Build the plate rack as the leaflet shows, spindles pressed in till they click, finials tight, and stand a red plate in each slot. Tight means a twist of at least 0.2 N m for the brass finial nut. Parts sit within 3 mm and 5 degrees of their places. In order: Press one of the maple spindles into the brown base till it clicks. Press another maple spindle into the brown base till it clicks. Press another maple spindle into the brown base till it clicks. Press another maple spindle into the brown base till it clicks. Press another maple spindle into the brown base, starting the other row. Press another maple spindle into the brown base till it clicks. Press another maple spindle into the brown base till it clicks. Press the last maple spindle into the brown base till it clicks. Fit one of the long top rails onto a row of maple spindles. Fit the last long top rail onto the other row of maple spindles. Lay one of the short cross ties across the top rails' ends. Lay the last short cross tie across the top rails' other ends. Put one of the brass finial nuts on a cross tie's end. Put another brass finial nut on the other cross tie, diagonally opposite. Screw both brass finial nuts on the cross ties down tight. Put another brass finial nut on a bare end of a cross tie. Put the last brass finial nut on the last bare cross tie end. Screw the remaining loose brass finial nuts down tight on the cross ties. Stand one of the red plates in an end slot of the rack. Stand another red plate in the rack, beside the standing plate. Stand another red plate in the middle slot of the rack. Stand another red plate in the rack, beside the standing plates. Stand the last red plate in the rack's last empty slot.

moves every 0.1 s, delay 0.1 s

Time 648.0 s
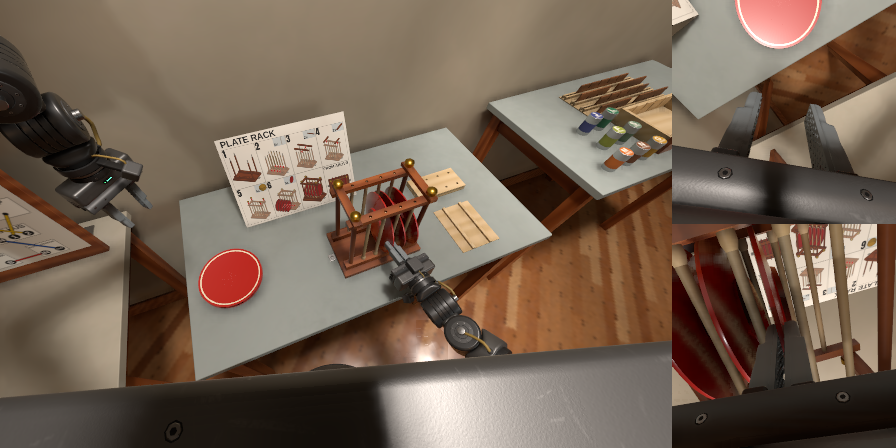C556 R536667352451504587413498451004e604634247 L395613337500600501462501408041e361521292 E496556

hold
R501500498
R504499489e509496495
R508499479
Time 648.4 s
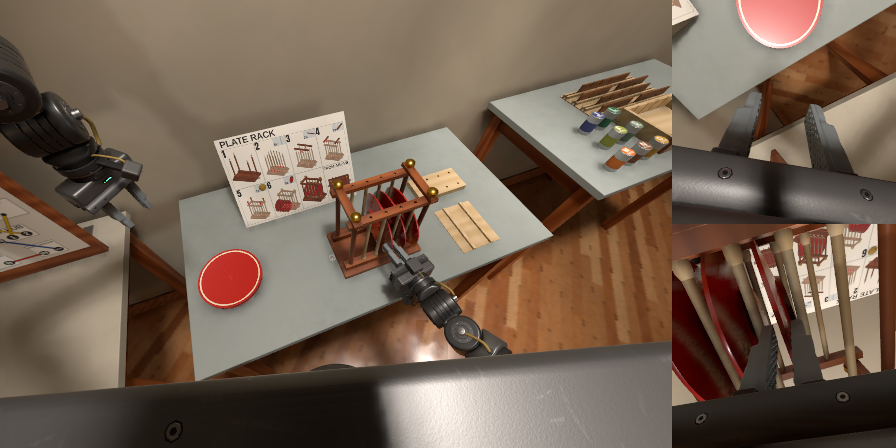C557 R536669351451508587413497451014e604634246 L395614336500600500462500408041e361521291 E496556

R510500468500499499500
R507500462501498497500
R491498464504495494500
R472495469507492489500
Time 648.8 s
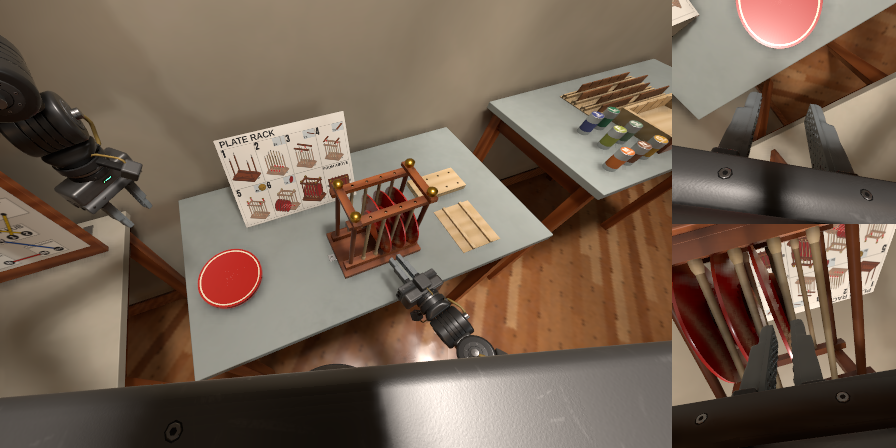C557 R539669338450509586414500449014e610631239 L395613336500600500462500408041e361521291 E496556

R457494474509489486500
R449494477511488484500
R446495479512486483500
R446497480512485481500
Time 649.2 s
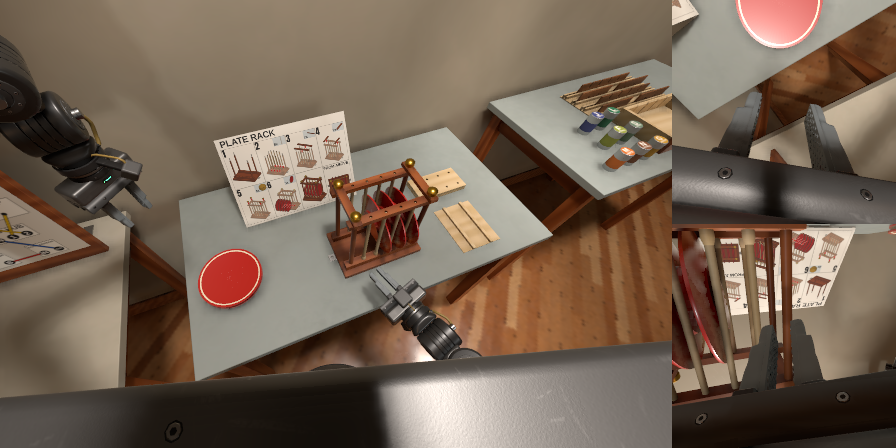C557 R521667328439509579425524439014e609631238 L395613336500600500462501408041e361521291 E496556

R446500484513484480500
R446503488513484479500
R447507492514483478500
R448509496514482477500e480507537
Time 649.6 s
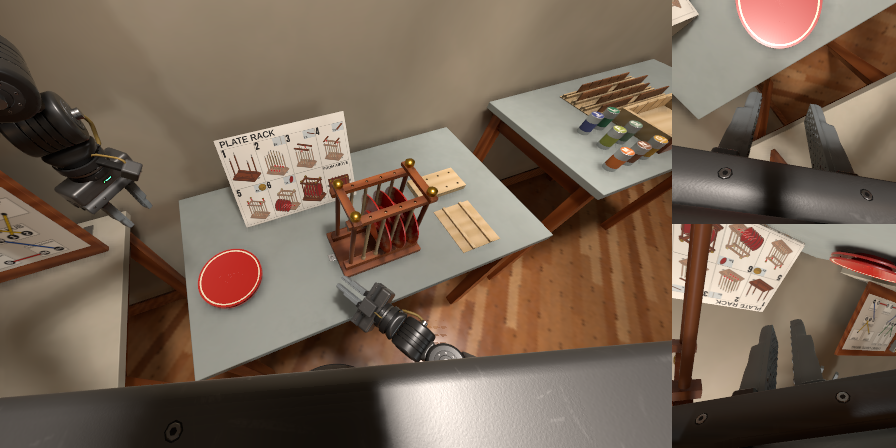C557 R499667322426515566451555432014e602635245 L395613336500600500462501408041e361521291 E496556

R450512499514482476500e478505541
R453513501514482477500e475504541
R454513502514483477500e472503540
R455513502514483477500
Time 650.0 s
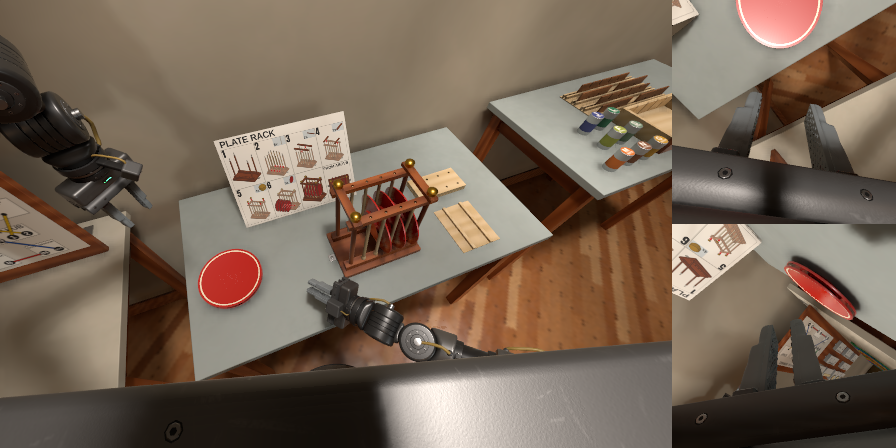C557 R479672321419529551489578439014e593637260 L395613336500600500462501408041e361521291 E496556

R454514502514482477500
R455514502514482477500
R456513503514483477500
R459513503513484479500
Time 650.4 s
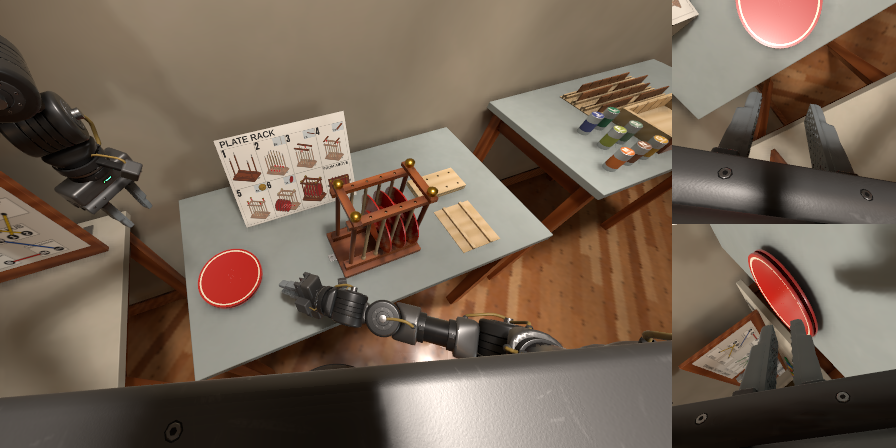C557 R460678322420546538530586459014e578637276 L395613336500600500462501408041e361521291 E496556

R468510502510487483500
R479506501507491488500
R490503500503496494500
hold
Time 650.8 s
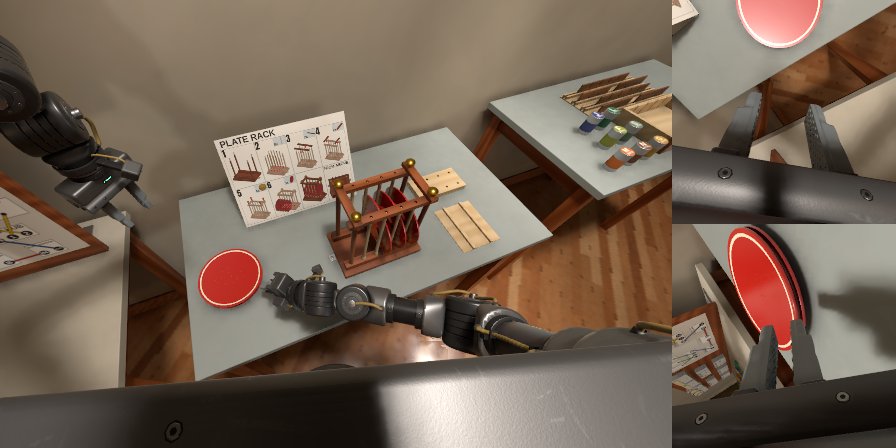C557 R448681323425558533553581477014e564634287 L396613336500600500462501408041e361521291 E496556

hold
hold
hold
R494508503500500501500
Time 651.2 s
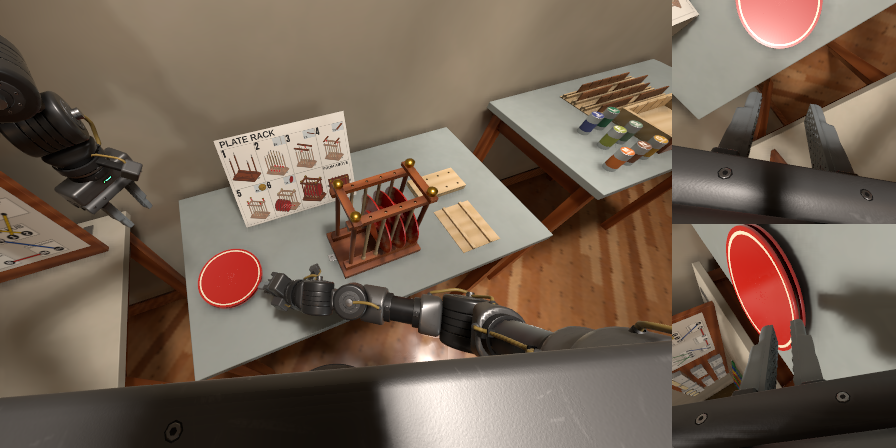C557 R447682323426558532554581477014e562634288 L395613336500600500462501408041e361521291 E496556

R488516505
R483521507501500502500
R482521508
R485516506501500501500
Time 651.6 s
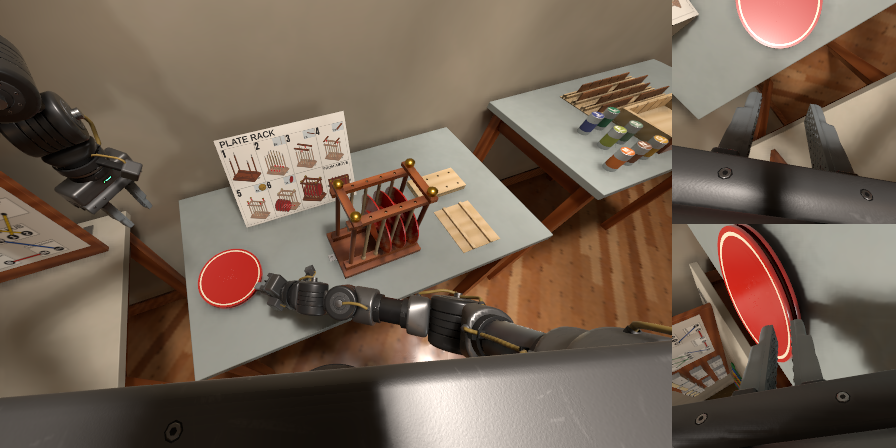C557 R442688325424557533552582478014e557634287 L395613336500600500462501408041e361521291 E496556

R489510504500500501486
R495504502500500500500
R499501501
hold
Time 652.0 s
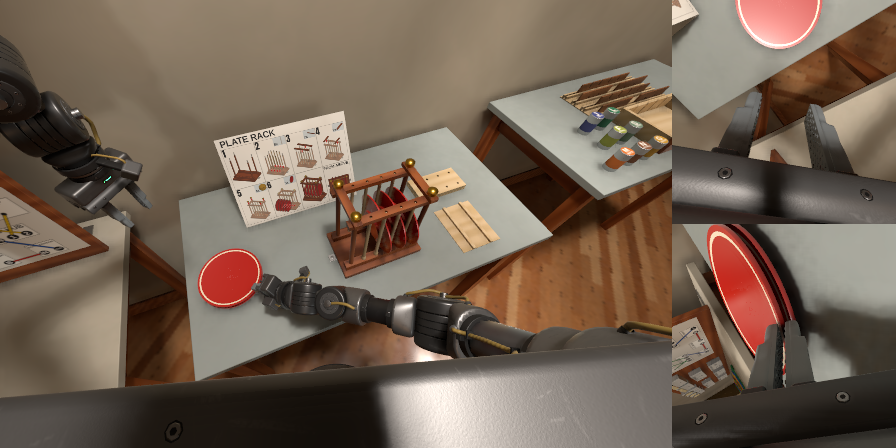C557 R439692327424556533552583478005e550633287 L395613336500600500462501408041e361521291 E496556

R502500500
R508498497
R514498494
R518497492
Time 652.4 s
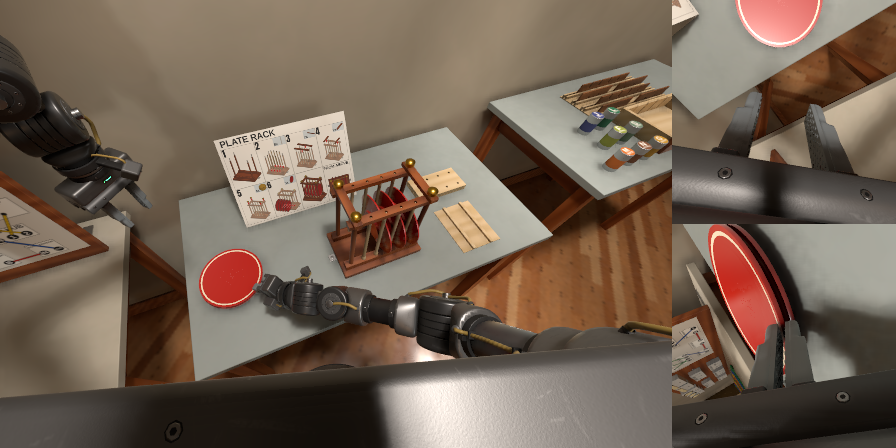C557 R441692326424556533552583478005e551633287 L396613336500600500462501408041e361521291 E496556

R516497493500500500536
R511498496500500500500
hold
hold
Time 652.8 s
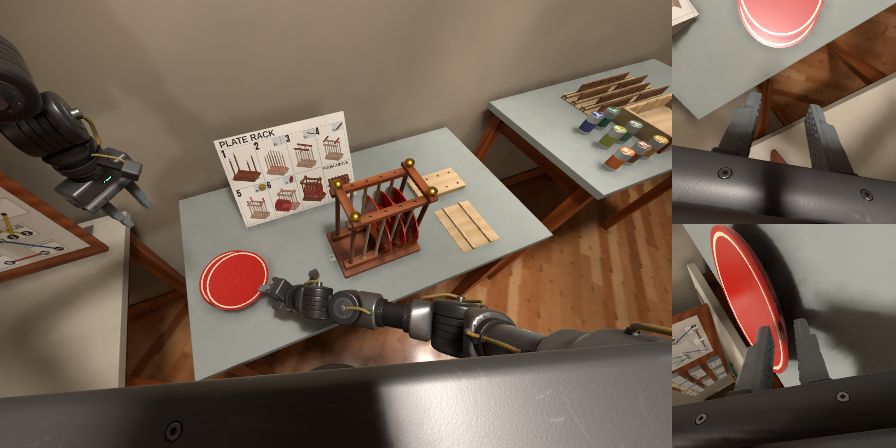C557 R446691324424556533551583478027e558634286 L395613336500600500462501408041e361521291 E496556

hold
hold
R499500500500500501500
R497498501502500504500
R494495503504500509500
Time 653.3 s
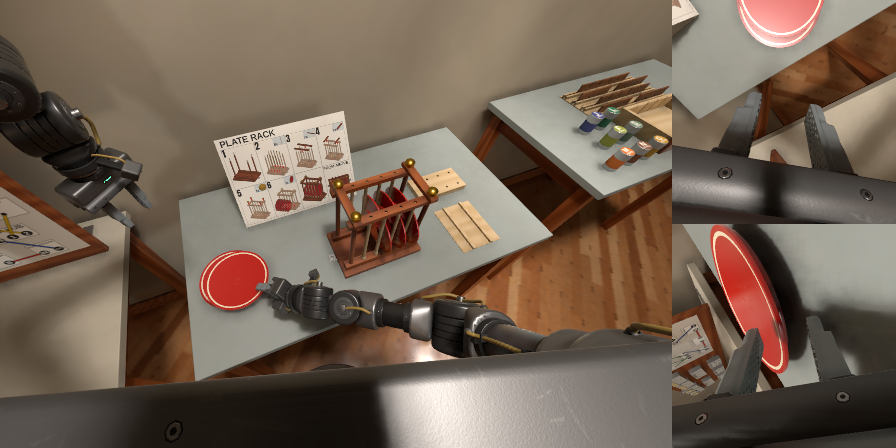C557 R445691324424556533551583478041e558634286 L395613336500600500462501408041e361521291 E496556

R489495504506500515500
R486495506508500518500
R489497505507500516500
R493498503505500511460
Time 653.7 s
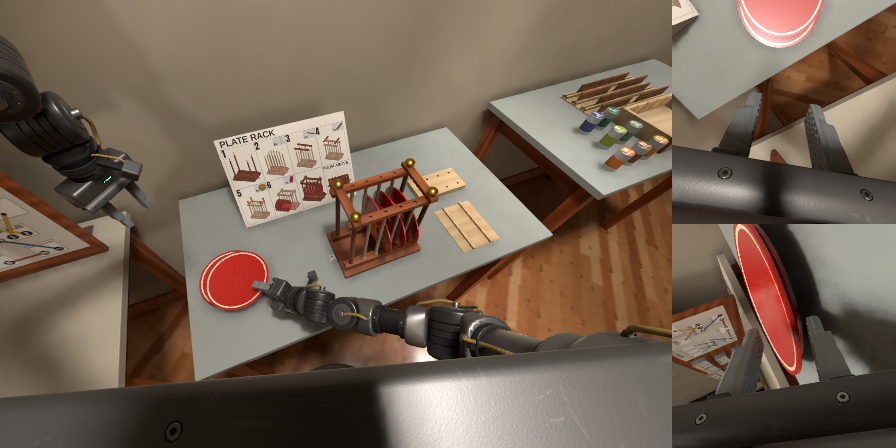C557 R441689326415538536535592485041e555636282 L395613336500600500462501408041e361521291 E496556

R497499501
R499499500501500502500
hold
hold
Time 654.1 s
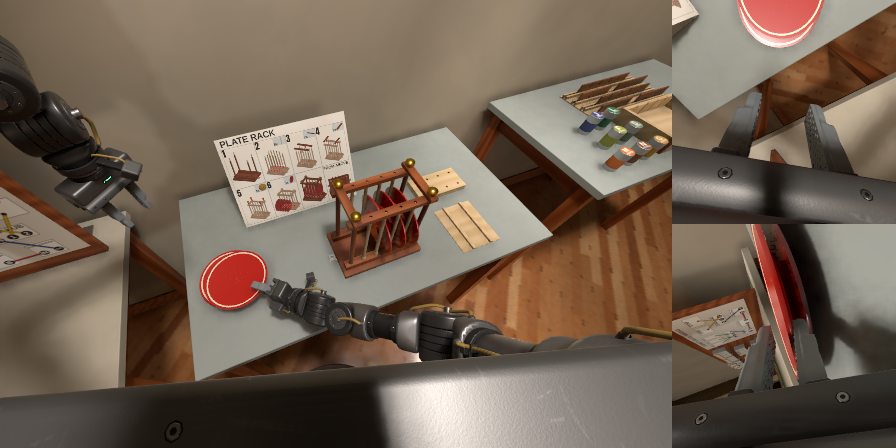C557 R439688327412528538526596489011e551636281 L395613336500600500462501408041e361521291 E496556

hold
hold
hold
hold
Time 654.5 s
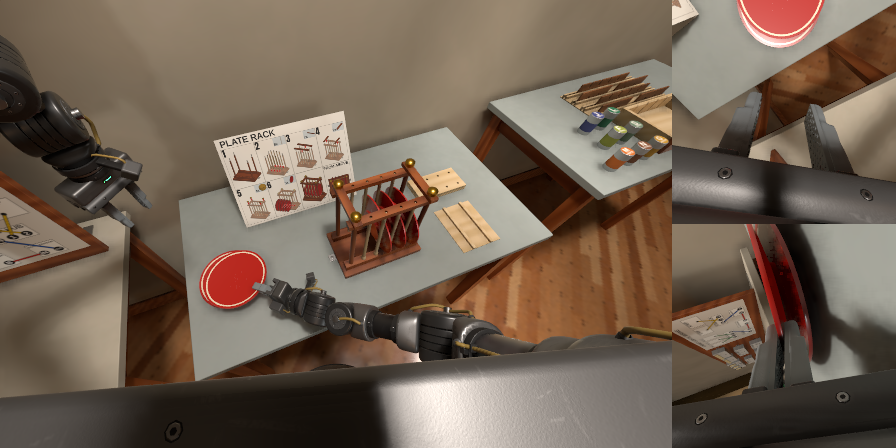C557 R440689327412529538526596489004e551636281 L395613336500600500462500408041e361521291 E496556

hold
hold
R501498500
hold
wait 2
